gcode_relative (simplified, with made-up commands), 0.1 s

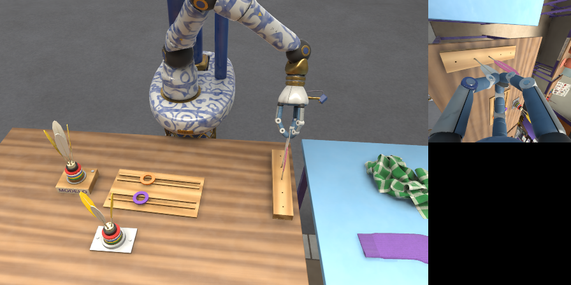R 357 392 179, 57 -2 -82, 71 -49 51, 0, tips 0 -7 145, 6 3 145, -8 4 146. Base. Camera 1155 207 885, -72 -5 -69, -7 100 1

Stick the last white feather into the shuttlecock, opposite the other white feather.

G91 G1 X5.9 Y-12.3 Z8.1
